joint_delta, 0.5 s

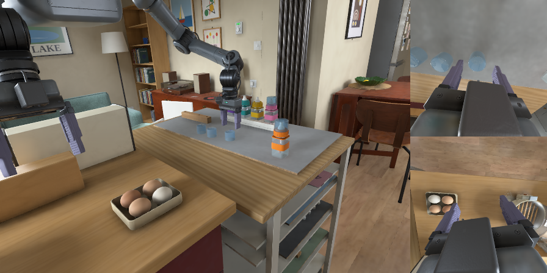R joints -12 -8 20 130 -12 -97 -10, 385 -342 279, 33 -9 -94, -2 -100 9, 94. L joints -1 49 -18 88 -69 -40 162, 336 422 82, 0 0 -100, 97 -25 0, 69. Torso joints 715. Base. Camera 805 -491 436, -52 77 -37, 84 53 -7

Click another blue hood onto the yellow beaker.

L496496498503506496502500 B500500500
